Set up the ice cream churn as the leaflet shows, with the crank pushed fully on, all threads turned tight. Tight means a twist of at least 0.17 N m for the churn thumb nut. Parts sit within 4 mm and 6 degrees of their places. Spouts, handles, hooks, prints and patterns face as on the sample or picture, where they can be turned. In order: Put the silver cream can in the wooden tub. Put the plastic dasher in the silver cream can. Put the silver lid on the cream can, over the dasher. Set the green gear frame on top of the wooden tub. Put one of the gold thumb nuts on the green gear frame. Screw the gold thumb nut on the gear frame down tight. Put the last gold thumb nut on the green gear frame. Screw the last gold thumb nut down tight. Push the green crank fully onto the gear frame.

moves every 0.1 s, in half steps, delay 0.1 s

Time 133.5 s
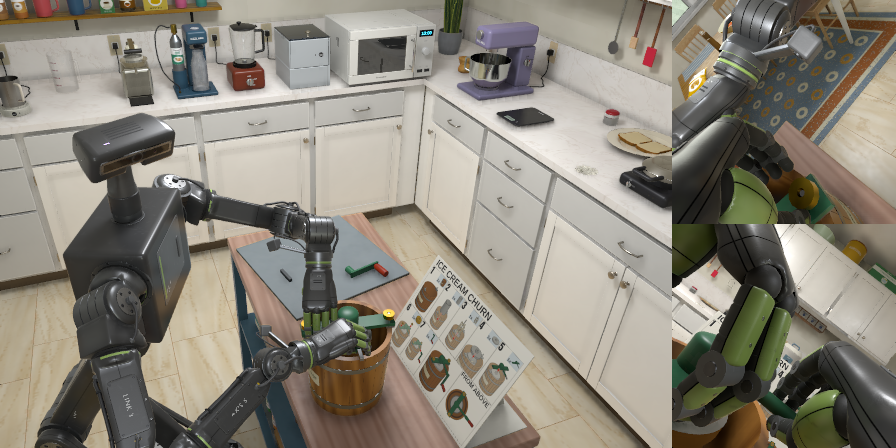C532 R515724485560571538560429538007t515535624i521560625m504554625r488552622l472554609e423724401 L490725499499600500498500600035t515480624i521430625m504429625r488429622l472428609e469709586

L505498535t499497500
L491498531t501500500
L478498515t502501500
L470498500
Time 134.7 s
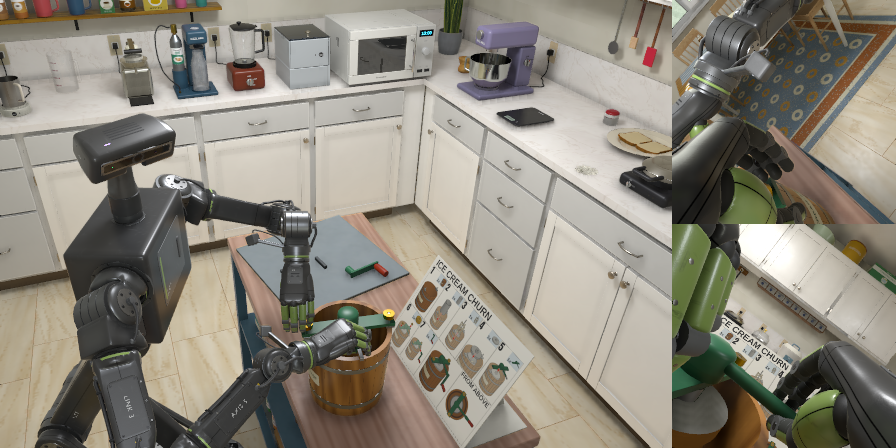C532 R515724485560571538560429538007t515535624i521560625m504554625r488552622l472554609e423724401 L476725504500600500498500600031t515477624i521430625m504430625r487427622l472428609e466712594

L525498467m500499500r500502499
L548498470
Ri499487495 L548498486r500499500
L539498501
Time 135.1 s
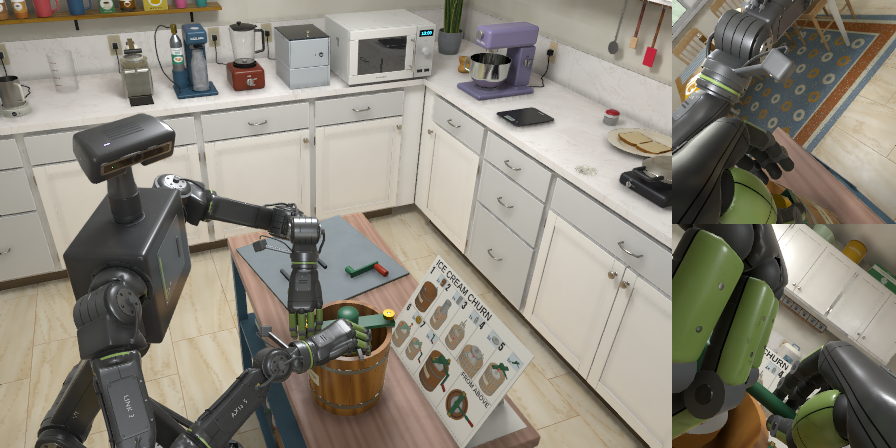C532 R515724485560571538560429538007t515535624i521560625m504554625r488552622l472554609e423724401 L482725498499600500498500600032t516477624i521430625m504430625r488430621l472428609e468711588

L536498502
L537498501t493496500
L530498511t492492499
L519498528t495491499
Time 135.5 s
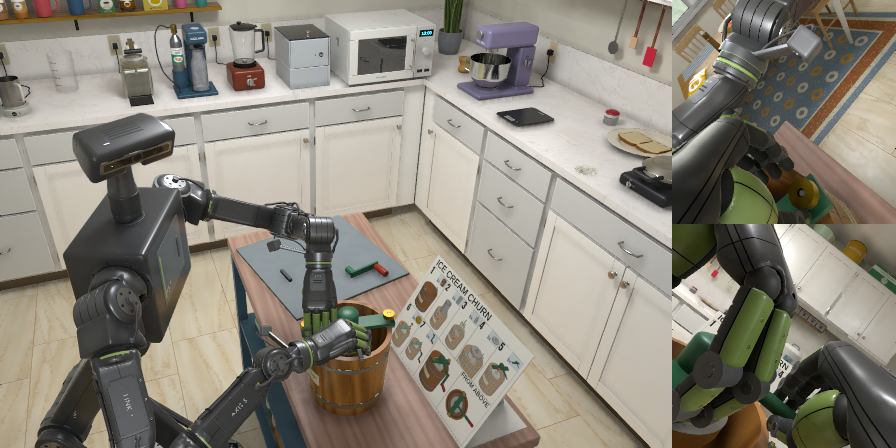C532 R515724485560571538560429538007t515535624i520560625m504554625r488552622l472554609e423724401 L490725499499600500498500600036t515480625i521430625m504430625r488429621l472428609e469709586

L505498535t499497500
L491498531t502500500
L478498515
L470498500
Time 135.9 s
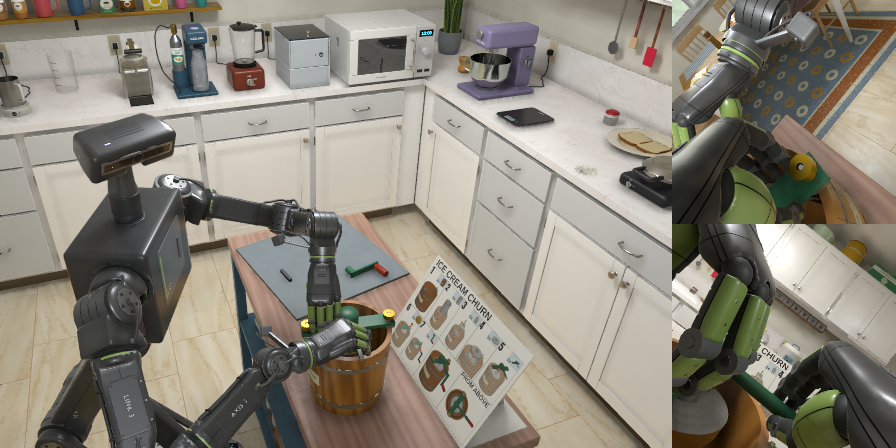C532 R515724485560571538560429538007t515535624i520560625m504554625r488552622l472554609e423724401 L491725505500600500497500600031t514476624i521428626m504430625r488429621l472428609e467710591

L460498496t501501500
L456498501i500505499
L455500503i500505499
L455500503
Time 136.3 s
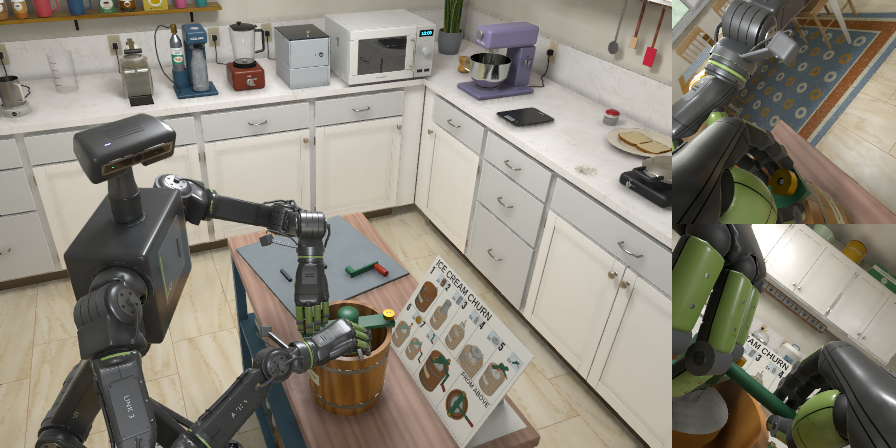C532 R515724485560571538560429538007t515535624i520560625m504554625r488552622l472554609e423724401 L483725504500600500497500600034t515476624i521429625m503426626r488429621l472428609e467711592

L461500505i500500501m501505499
L465500506i500499500
L477498492i500499500m500501500r501505500
L495498476
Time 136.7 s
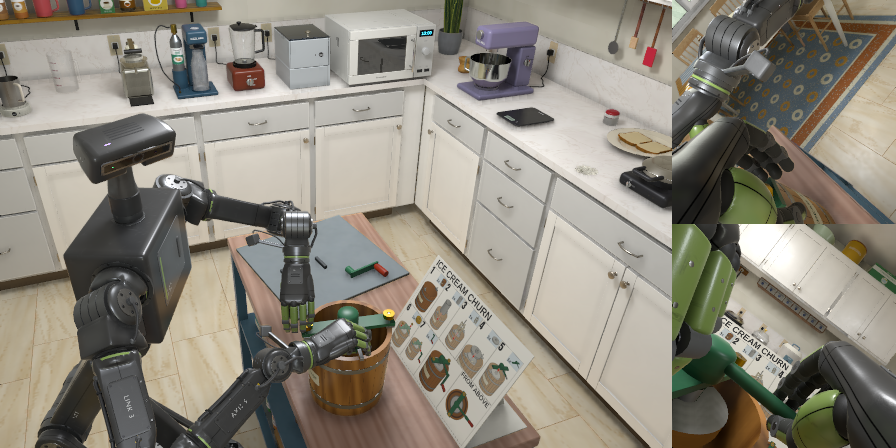C532 R515724485560571538560429538007t515535624i520560625m504554625r488552622l472554609e423724401 L476725504500600500498500600031t515477624i521430625m504430625r487426622l472428609e465712594

L525498467m500499500r500502500
L548498470
L548498486r500499500
L533498503
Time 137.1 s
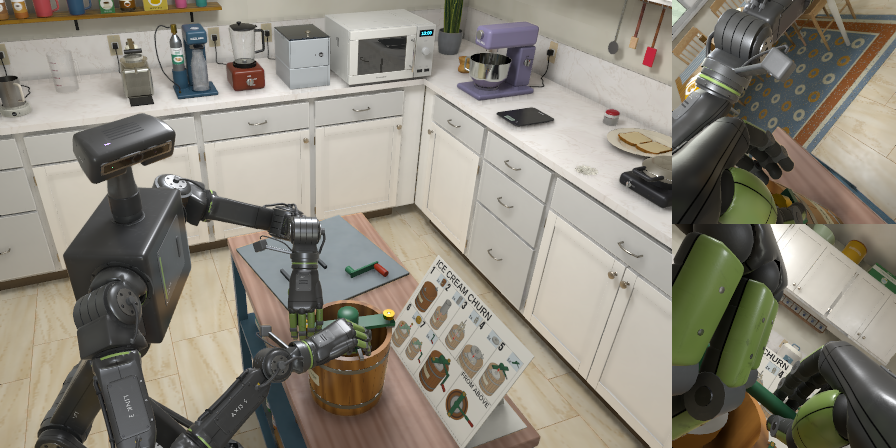C532 R515724485560571538560429538007t515535624i520560625m504554625r488552622l472554609e423724401 L482725498499600500498500600032t517477624i521430625m504430625r488430622l472428609e468711588

L520498519
L509498525499498497500t493496499
L499498517500486500500t494496499
L495498507500470500500t498499500
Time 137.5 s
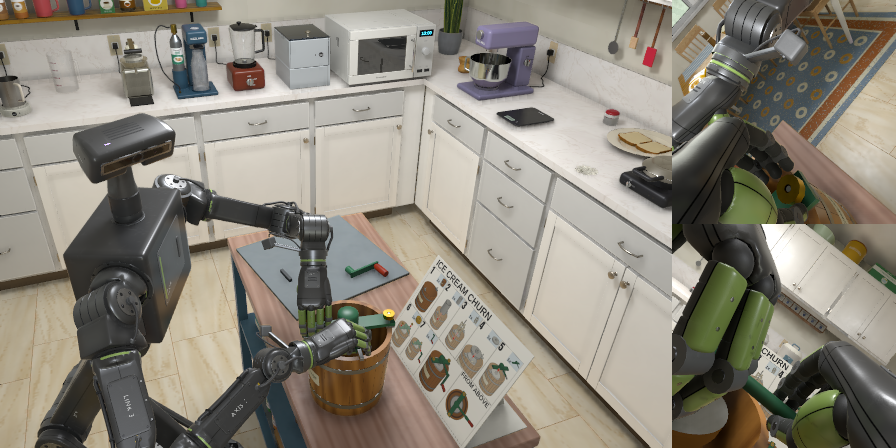C532 R515724485560571538560429538007t515535624i520560625m504554625r488552622l472554609e423724401 L486725502499600500496500600032t515477624i521430625m504429625r488429622l472428609e467711589

L495498502500456500500t501500500
L497498501500448500500
L498498499500446500500
L498498499500446500500
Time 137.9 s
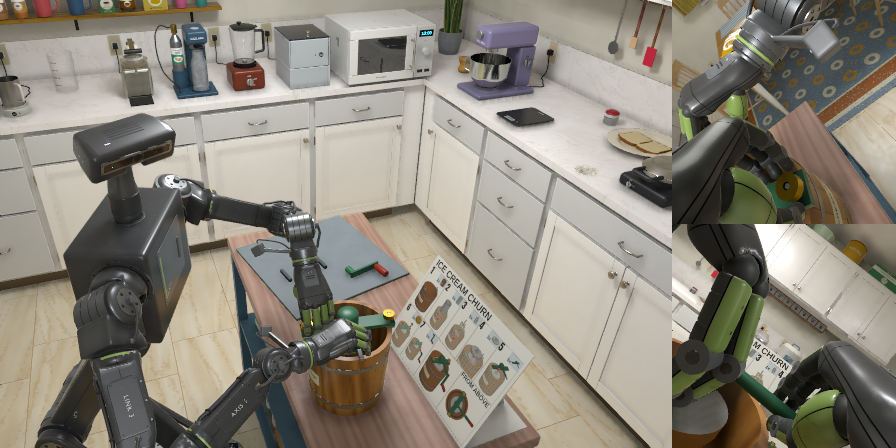C532 R515724485560571538560429538007t515535624i520560625m504554625r488552622l472554609e423724401 L486725502499600500463500593032t515476624i521430625m504429625r488429622l472428609e467711591

L498498499500452500500
Rt497517494i500487495m500497499 L498496499500462500500
L497496501500478500500
L497498501
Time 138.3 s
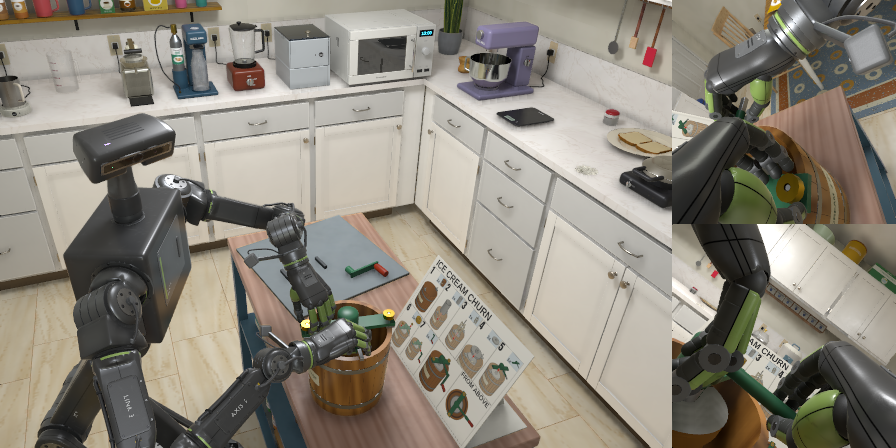C532 R515724485560571538560429538007t515535624i521560625m504554625r488552622l472554609e423724401 L486725501499600500435500576032t515476624i521430625m504429625r488429622l472428609e467711589

hold
hold
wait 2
L497498503501516498500
L497498503501532498500
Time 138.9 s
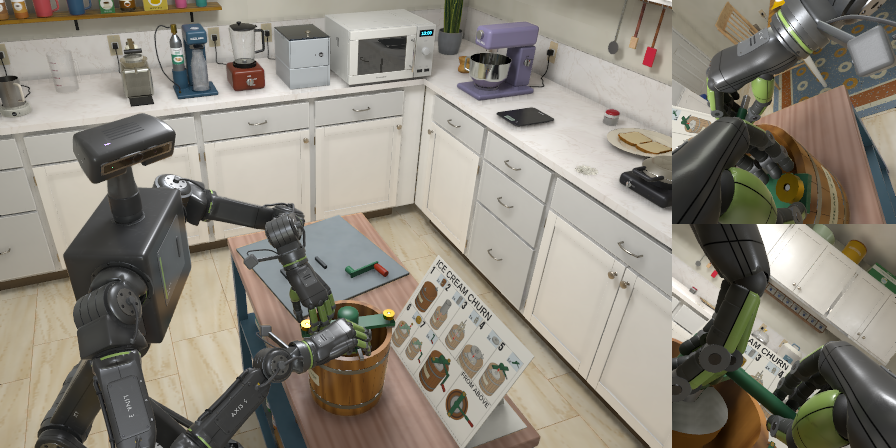C532 R515724485560571538560429538007t515535624i521560625m503554626r488552622l472554609e423724401 L486725501499600500434500575032t515476624i521430625m504429625r488429622l472428609e467711588

L498498504500544500500
L498498504500552500500
L498498504500554500500
L497498503500554500500
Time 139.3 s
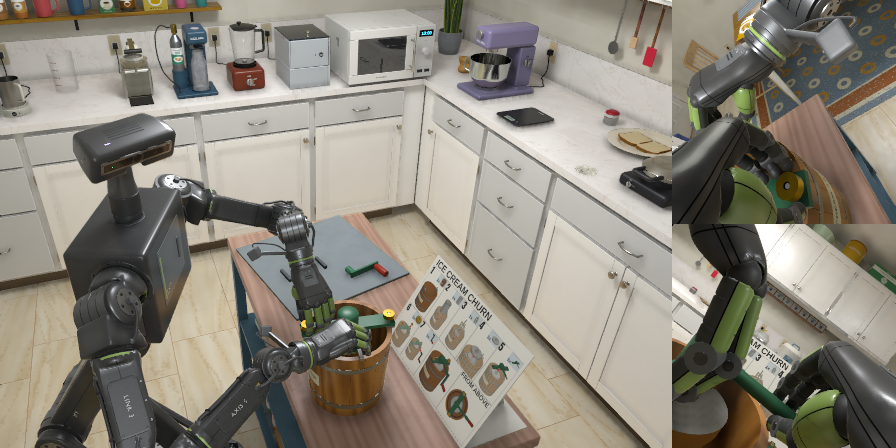C532 R515724485560571538560429538007t515535624i521560625m503554626r488552622l472554609e423724401 L486725502500600500460499592032t515476624i521430625m504429625r488429622l472428609e467711591

L497498501500548500500
L491498501500538500500
L458498501501522498500
L430498500
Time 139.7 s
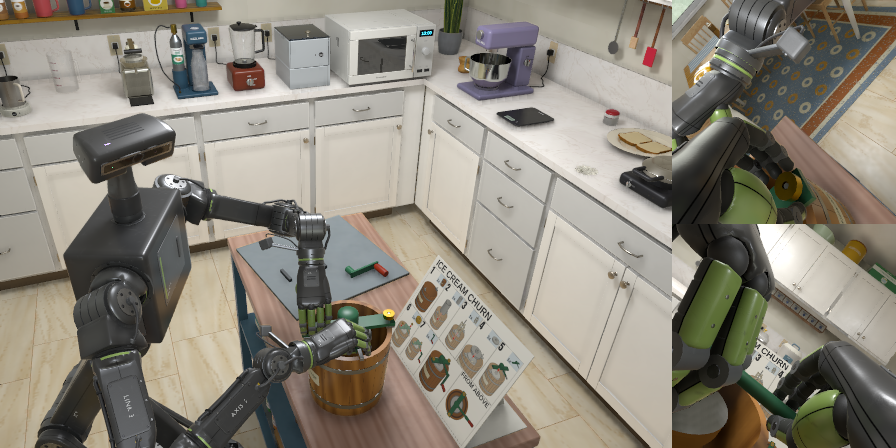C532 R515724485560571538560429538007t515535624i521560625m503554626r488552622l472554609e423724401 L485725502499600501495499600032t515476624i521430625m504429625r488429622l472428609e467710591

L446498499
L485498494
L522500484499500502500
L547500477
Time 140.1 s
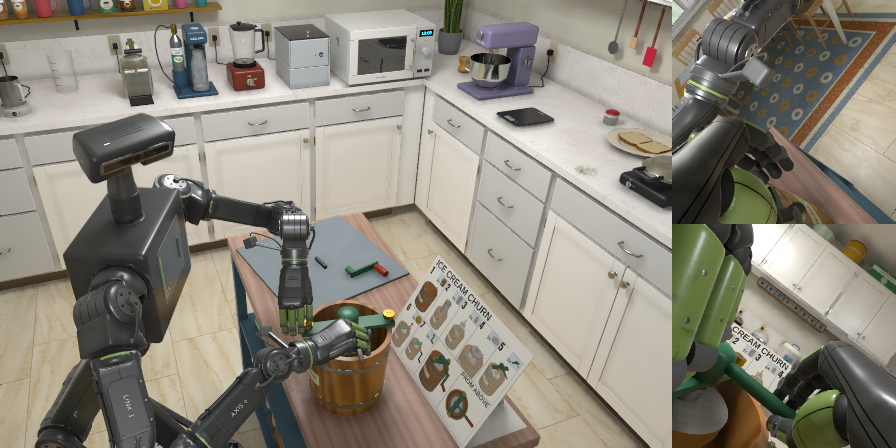C532 R515724485560571538560429538007t515535624i521560625m503554626r488552622l472554609e423724401 L476725501501600501498499600032t515476624i521430625m504429625r488429622l472428609e467711591

L548498486
L538498499
L536498502t496499500
L537498501t493496500
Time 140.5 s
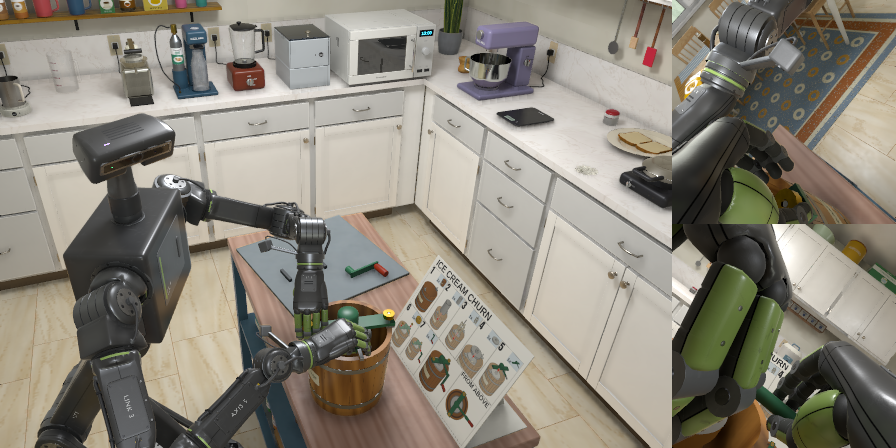C532 R515724485560571538560429538007t515535624i521560625m503554626r488552622l472554609e423724401 L485726499499600501498499600036t521480625i521430625m504429625r488429622l472428609e468710587

L529498513t493492499
L519498528t496493499
L505498535t500498499
L491498531t502501500
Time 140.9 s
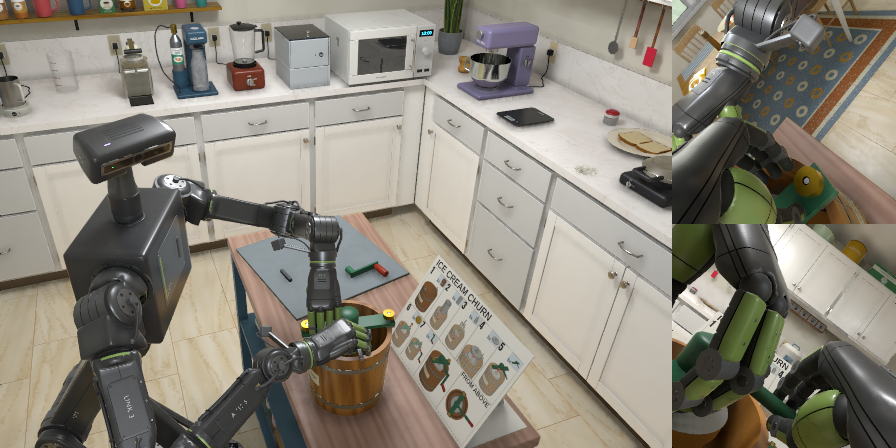C532 R515724485560571538560429537007t515535624i521560625m503554626r488552622l472554609e423724401 L492726501500600501498499600031t513476624i521430625m504429625r488429622l472428609e468709588

L478498515
L470498500
L458498497
L454498500i501505499
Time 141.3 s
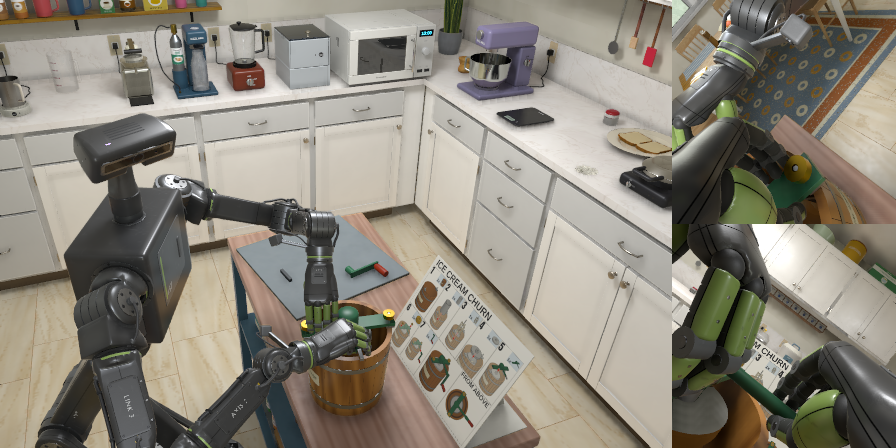C532 R515724485560571538560429537007t515535624i521560625m503554626r488552622l472554609e423724401 L489725504500600500498500600034t515476624i520425626m504429625r488429622l472428609e467710592

L455498503i501507499
L457500503m500504500e498500510
L460500507i500500501m500506499
L462500508m500505499
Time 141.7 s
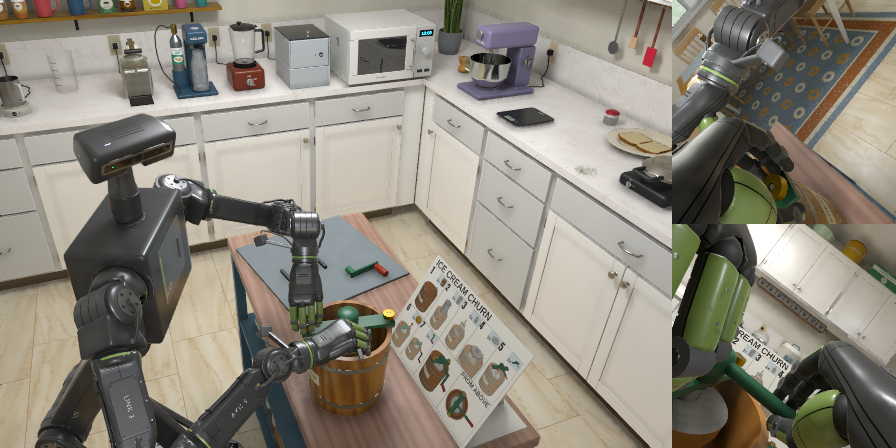C532 R515724485560571538560429537007t515535624i521560625m503554626r488552622l472554609e423724401 L480725504500600500498500600032t515477624i521431625m504427626r487426622l472428609e466711594

L475500493i500498500m500501499r501506499
L495498476m500499500r501507498
L523498466r500503499
L546498470r500500499
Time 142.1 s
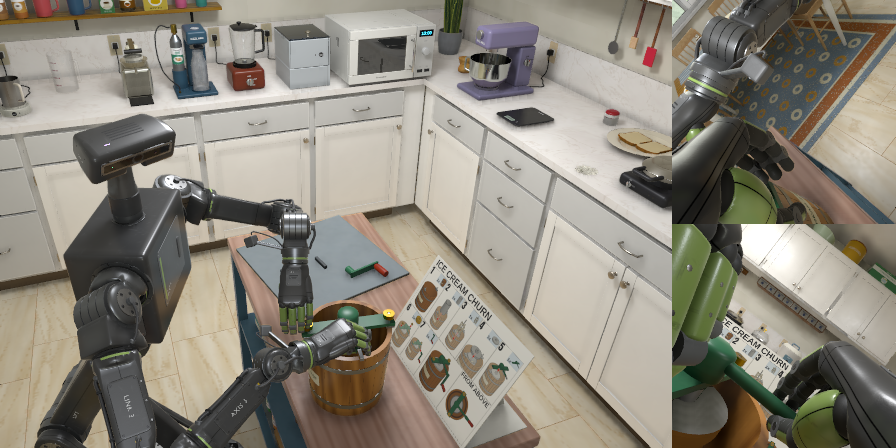C532 R515724485560571538560429538007t515535624i521560625m503554626r488552622l472554609e423724401 L476726502500600501498499600031t515477624i521430625m504430625r488429622l472428609e467711592

L548498486r500498501
L536498502
L520498519t496499500
L509498530499496497500t491499500
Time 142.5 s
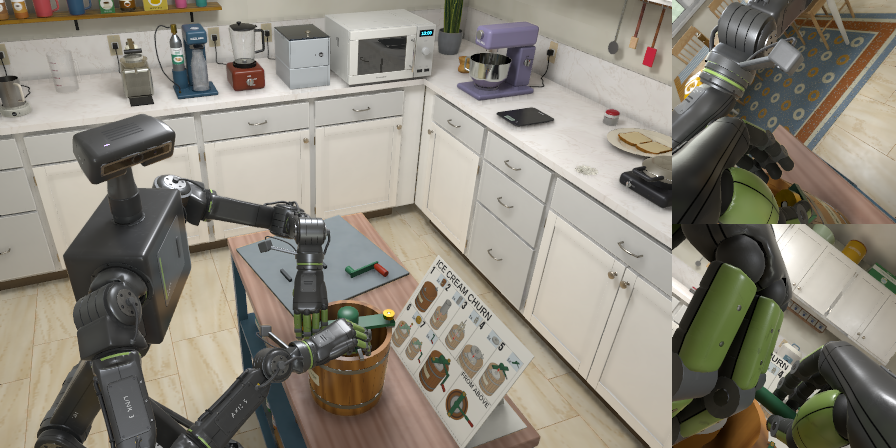C532 R515724485560571538560429538007t515535624i521560625m503554626r488552622l472554609e423724401 L484726498499600501498499600032t523477624i521429625m504430625r488429622l472428609e469709588

L504498521499484497500t489500500
L497498507500470500500t496500500
L496498500500456500500t501500500
L496498500500450500500t502500500
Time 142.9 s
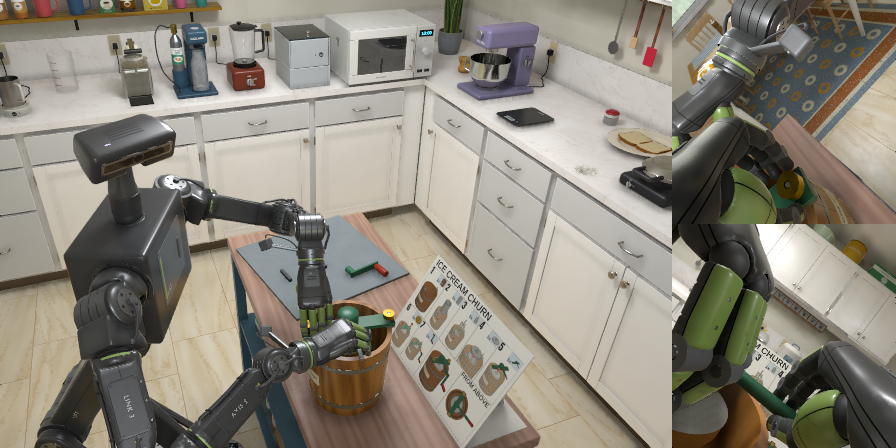C532 R515724485560571538560429538007t515535624i521560625m503554626r488552622l472554609e423724401 L486726502500600501486499599032t513477624i521429625m504430625r488429622l472428609e467710592

L496498500500446500500
L498496499500446500500
L498496499498452499500
L496498498498462499500
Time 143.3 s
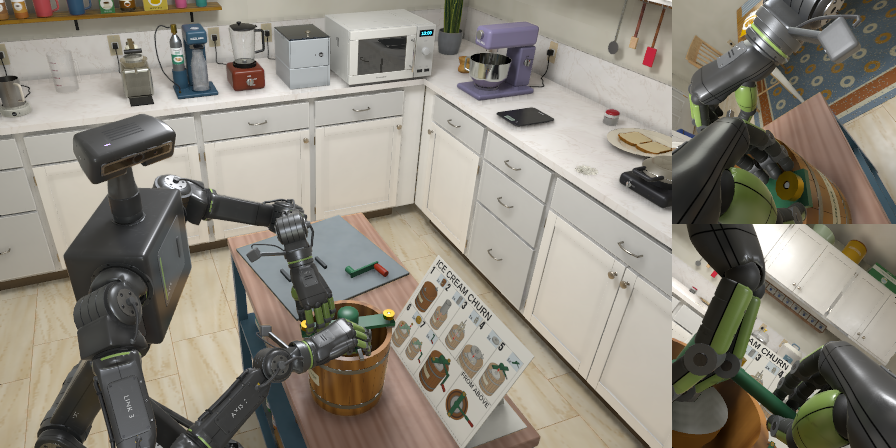C532 R515724485560571538560429538007t515535624i521560625m503554626r488552622l472554609e423724401 L486726502500600501449499586032t515477624i521429625m504430625r488429622l472428609e467710591

Rt496516494m501496498 L496498500500478500500
hold
hold
hold
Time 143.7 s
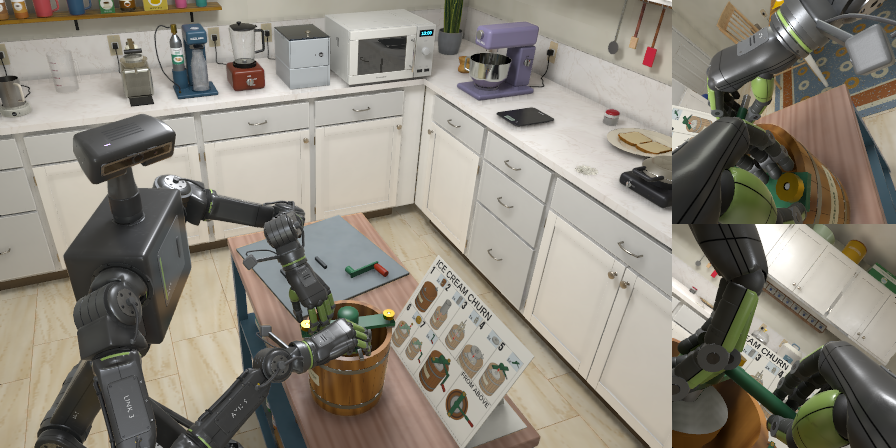C532 R515724485560571538560429538007t515535624i521560625m504554626r488552622l472554609e423724401 L486725502500600500434500575032t515477624i521429625m504430625r488429622l472428609e468710589

hold
hold
L498500499
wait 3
Rt498508497i500493498m500498499 L497498503t500488500i500511500m500511500r500512500l500511500
Rt501500500i500499500m500499500 L497496503
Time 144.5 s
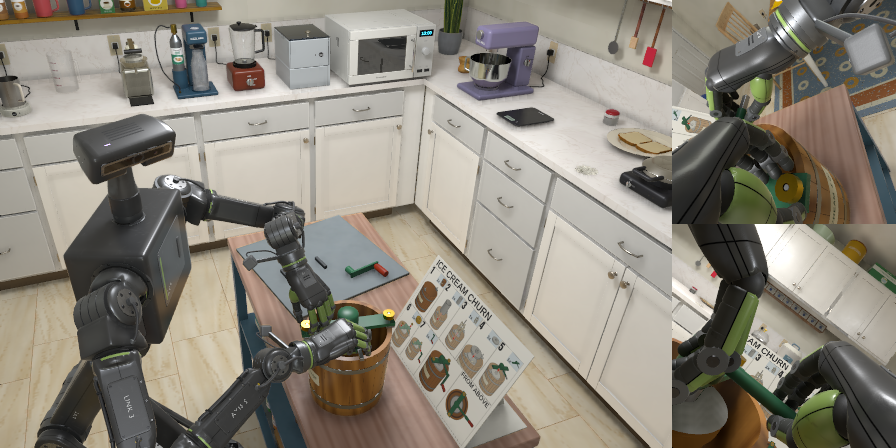C532 R515724485560571538560429538007t515535624i521560625m504554626r488552622l472554609e423724401 L486726501500600500434500575032t515477624i521429625m504430625r488429622l472428609e468710589

Rt500498500i500502500m500502500r500502500l500502500 Lt500492500i500508500m500507500r500506499l501505500
Rt499496500i500504500m500505500r500505500l500505500 Lt501489496i499503498m500501498r500501499l501500500
Rt499491500i500511500m500513500r500516500l500515500 Lt503473488i499511495m501505496
Rt499487500i500513500m500515500l500514500 Lt505461480i499518492m501509495
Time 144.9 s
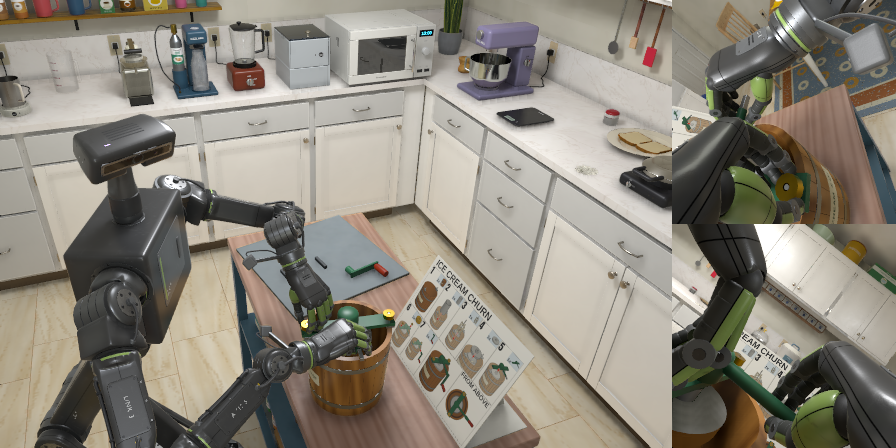C532 R515724484560571538560429538012t515532624i521562625m504556626r488554622l472556609e423724400 L485725502500600500434500575021t515471625i522436626m504436626r488438621l472436609e468710589

Rt500491500i500507500m500513500r500510499 L499496502t505461480i499520492m501511495
Rt500496500r500508500l501508500 L499496502500504500500t505461480i498522491m500514495r500502500l500502500
Rm500502500r500505500 L500496500500516500500
Ri500499500 L502496501500532500500l500502500
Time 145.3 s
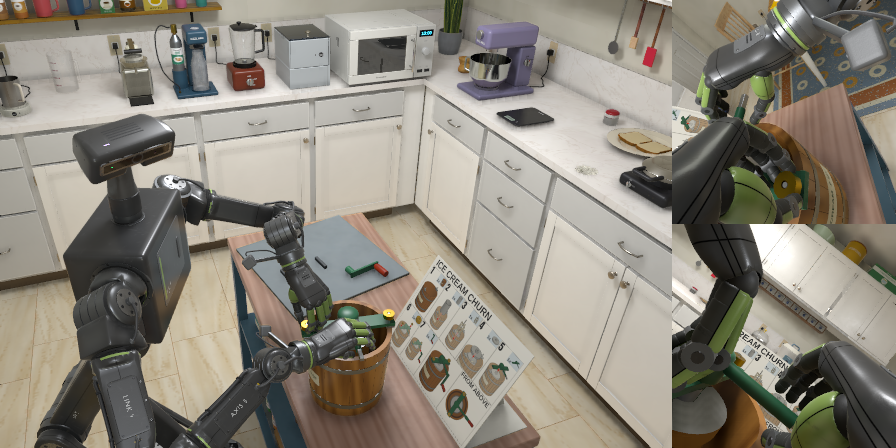C532 R515724484560571538560429538035t515522624i521572625m504571626r487568621l472570609e423724400 L485726502500600500435499576017t515468623i521435625m504434625r488438621l473436609e468710590

L500496504500552500500
L500496504500568500500
L500496504498576499500
L500496504498578499500t500463481i501524491m502512495
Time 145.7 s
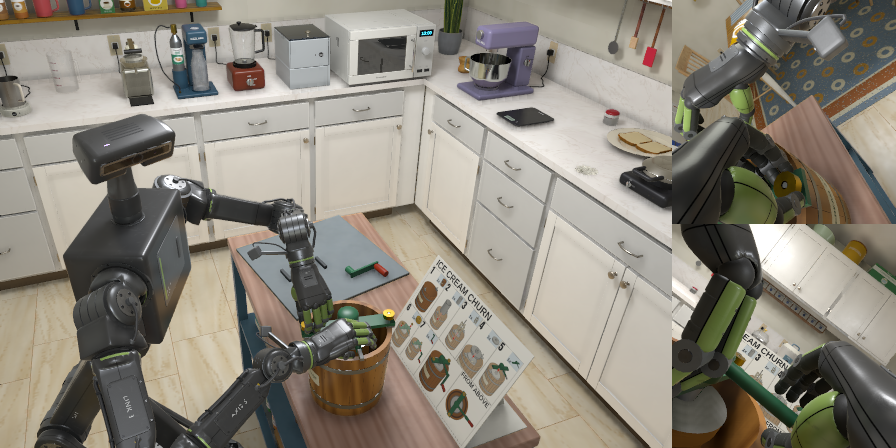C532 R515724484560571538560429538035t515522625i521571625m504571626r487572622l473574609e423724400 L485726502499600501466499594017t519467623i519435625m502436625r488440621l472438609e467710592

L498496504500578500500t498466483i501523491m502511495
L498496504500574500500
L497496503500560500500t495469486i501522492m502510496
L497496503500544500500t495466483i501525491m502511496
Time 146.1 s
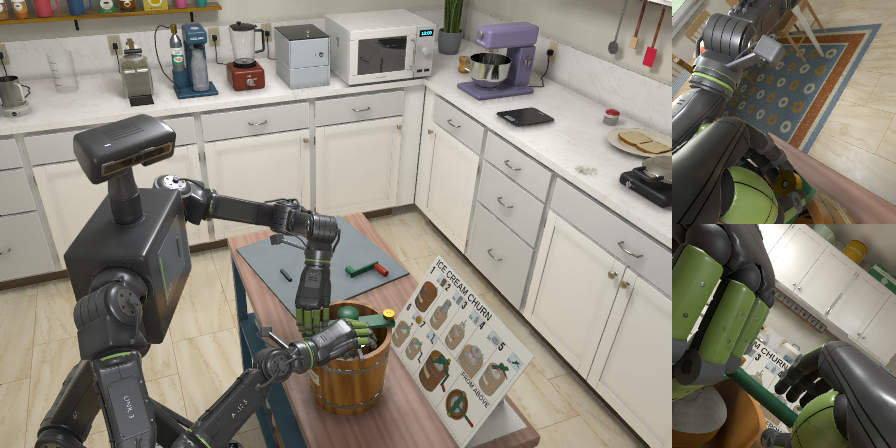C532 R515724484560571538560429538035t515522625i521571625m504571626r487572622l473574609e423724400 L486726502500600501522499597016t521466623i519434625m503437625r488440621l472438609e469708589

L497496503500524500500t494464481i501526490m502511495
hold
Lt493464481
hold
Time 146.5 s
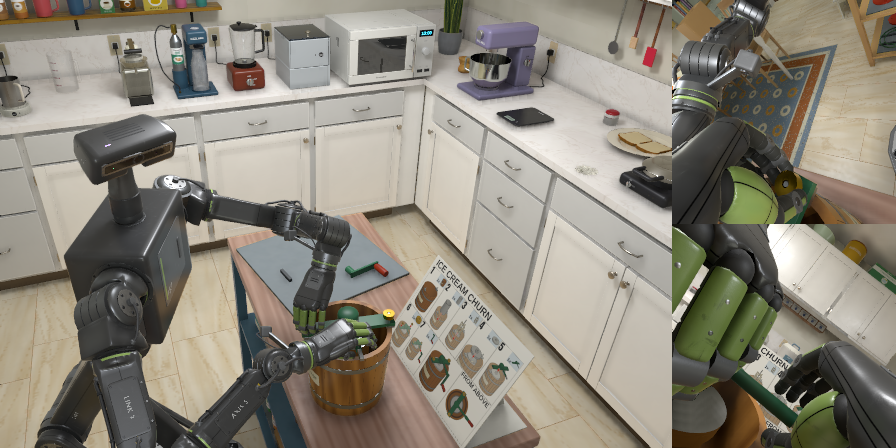C532 R515724484560571538560429538035t515522625i521571625m504571626r487572622l473574609e423724400 L486726502499600500541500591016t521466623i519434625m503437625r488440621l472438609e470707585

hold
Lt492464481m501512495
R497496503
R496496505 Lt491464481
hold
Lt490464481
hold
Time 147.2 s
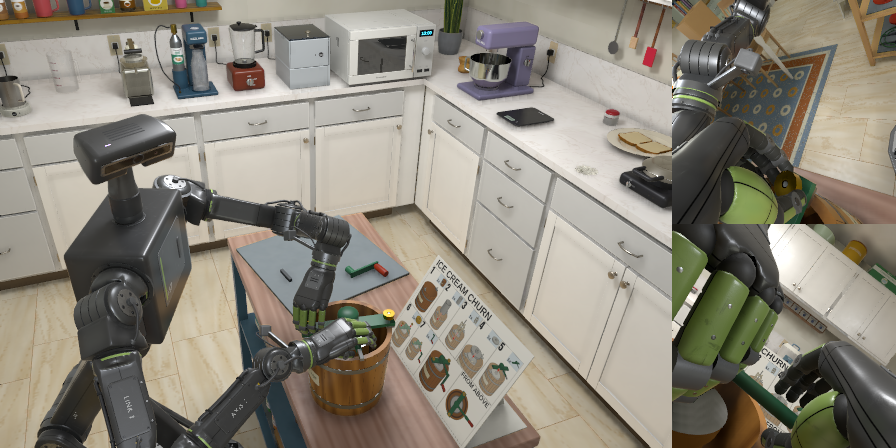C532 R515724485560571538560429538035t515522625i521571625m504571626r487572622l473574609e423724400 L486726503499600500541500591016t520466623i519434625m503436625r488440621l472438609e470707585

hold
L497496503500512500500
L497496503500522500500
L497496503501526498500
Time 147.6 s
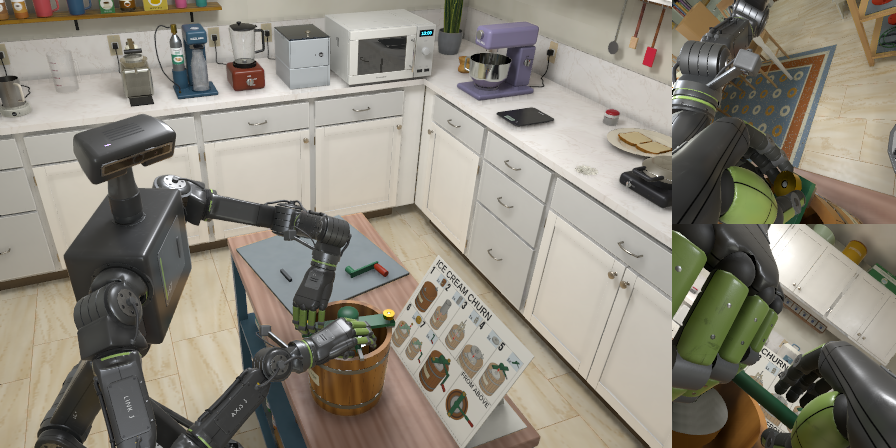C532 R515724485560571538560429538035t515522625i521571625m504571626r487572622l473574609e423724400 L486726503499600500543500590016t519466623i519434625m503436625r488440621l472438609e470707585

L497496503501524498500
L497496503500516500500
hold
hold
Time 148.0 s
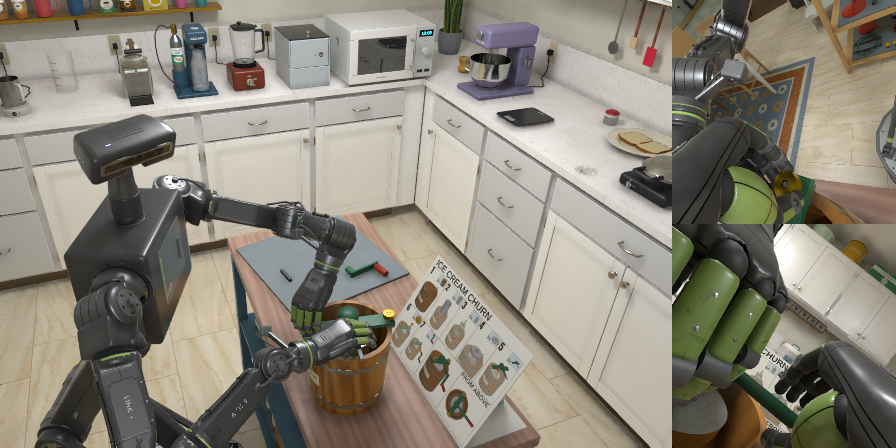C532 R515724484560571538560429538035t515522625i521571625m504571626r487572622l473574609e423724400 L486726503500600500556500583016t519466623i519434625m503436625r488440621l472438609e471706582

L497496503500514500500
L497496503500526500500m502513494e508482482
L497496503501532498500e511468485
L497496503501530498500e512462488
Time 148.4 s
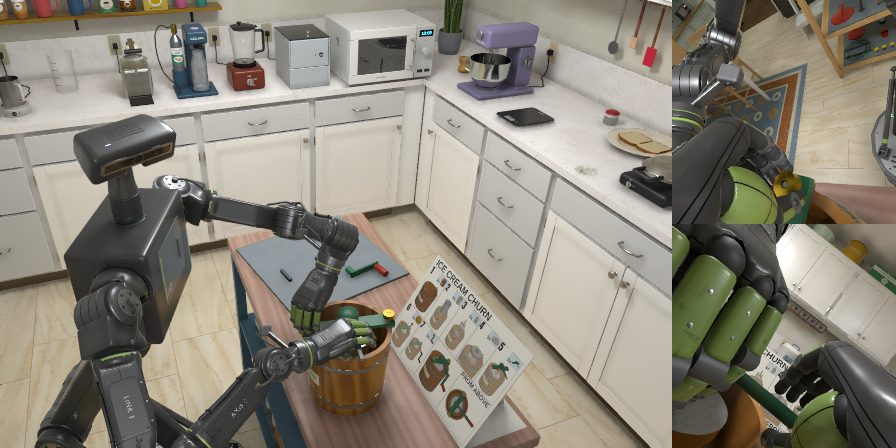C532 R515724485560571538560429538035t515522625i521571625m504571626r487572622l473574609e423724400 L486726503500600500563500578016t519466623i519434625m503436625r488440621l472438609e471705581

L497496503500520500500
hold
hold
L497496503500512500500
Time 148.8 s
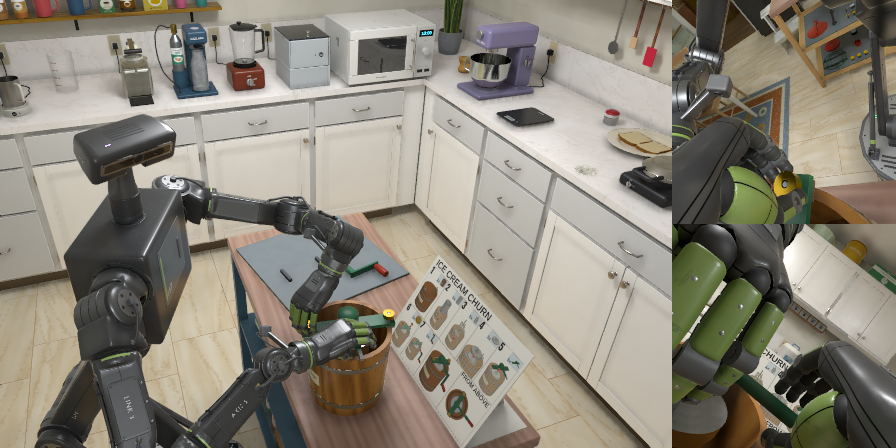C532 R515724484560571538560429538035t515522625i521571625m504571626r487572622l473574609e423724401 L486726503500600500572500569016t521466623i519433625m503437625r488440621l472438609e473700579

L497496503500520500500e505484483
L497496503501524498500e507474483
L496496505501522498500
L496496505502516501500
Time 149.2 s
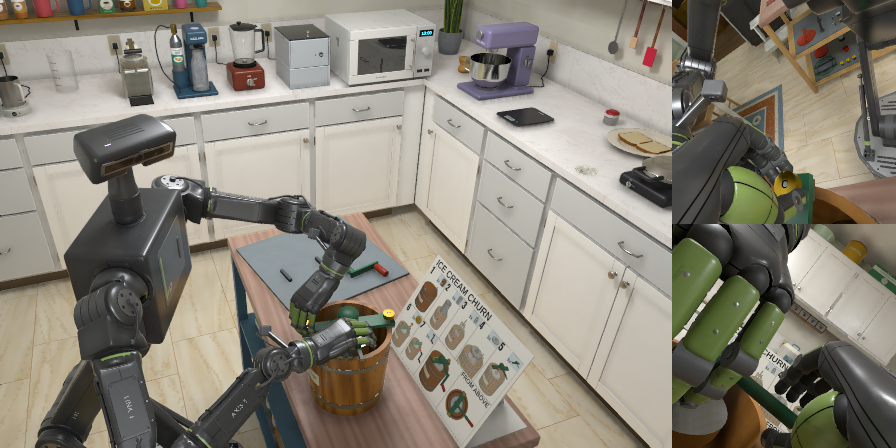C532 R515724485560571538560429538035t515522625i521571625m504571626r487572622l473574609e423724401 L486726502500600500579500562015t522466623i519433625m503437625r488440621l472438609e473698578

hold
hold
Lt493472487i501522492m502509496
Lt495491497i501507498m501503499
Lt500501500i500499500m500499500r500499500l500499500
